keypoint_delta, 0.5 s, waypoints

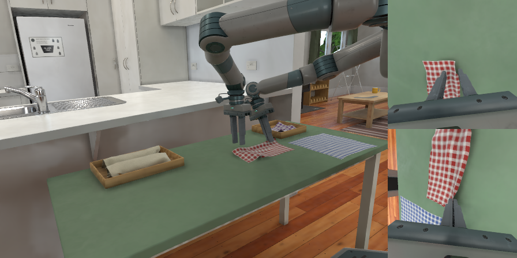R 349 389 1222, 24 89 -38, -48 45 75, 2. L 180 356 1115, 4 100 -6, -53 7 84, 37. Base. Camera 413, -1 25 97, 100 5 0

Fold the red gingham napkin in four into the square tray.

R498494502511492485490511519 L501500497502500498497501505 B500500500
